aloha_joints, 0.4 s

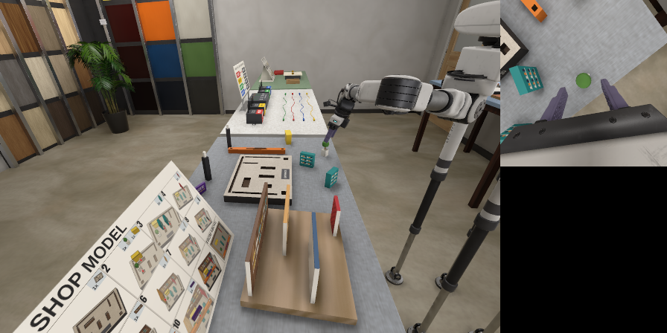R joints -40 105 94 132 99 70 -68, 622 -186 101, 28 -14 -95, -45 -89 0, 63. Torso joints 669. Base. Camera 811 899 549, 16 -86 -49, -99 -16 -5
[-0.704, 1.829, 1.641, 2.309, 1.726, 1.215, -1.195, 0.57, 0.669, 0.000, 0.000, 0.000]

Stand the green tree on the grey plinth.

[-0.662, 1.783, 1.729, 2.270, 1.814, 1.189, -1.219, 0.26, 0.669, 0.000, 0.000, 0.000]
